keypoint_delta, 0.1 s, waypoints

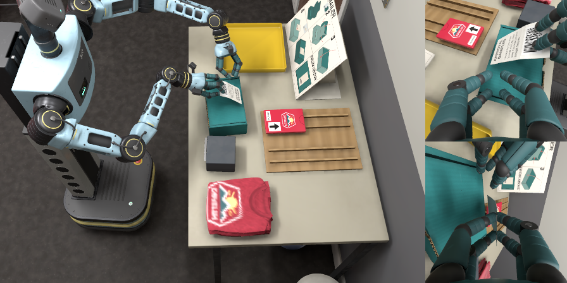R 4 1360 989, 88 47 9, 47 -88 5, 0, tips 19 -4 129, 19 5 130, -19 5 130, -19 -5 130. L 47 1395 1081, 23 76 -60, -93 0 -36, 11, tips 19 14 131, 19 -14 131, -19 -14 131, -19 13 131. Base. Camera 2328, -2 87 48, 100 2 0

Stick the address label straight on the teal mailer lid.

R498518499500499500500499500t500508497i500479488m500479488r500520488 L500500501496501498504500501t500500500i500500500m500500500r500500500 B500500500
